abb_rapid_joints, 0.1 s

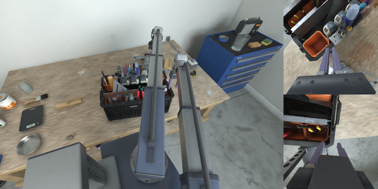R joints -65 206 235 0 -90 -15, 409 593 305, 0 0 -100, 98 -18 0, 44. L joints 64 233 237 -10 -112 -24, 353 894 324, -30 -27 -91, -68 74 1, 9. Torso joints 675. Camera -15 75 999, 21 59 -78, 94 -33 0
T_ROB_R: MoveAbsJ [-64.7,206.3,234.6,0.0,-90.0,-15.0], vmax, fine, tool0;
T_ROB_R: g_MoveTo 44.0;
T_ROB_L: MoveAbsJ [64.5,233.2,237.1,-9.7,-111.8,-23.6], vmax, fine, tool0;
T_ROB_L: g_MoveTo 9.0;
Set_torso [674.7];

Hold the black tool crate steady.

T_ROB_R: MoveAbsJ [-64.7,206.1,234.4,0.2,-89.9,-15.0], vmax, fine, tool0;
T_ROB_L: MoveAbsJ [64.4,233.0,236.9,-9.8,-111.7,-23.7], vmax, fine, tool0;
T_ROB_L: g_MoveTo 6.3;
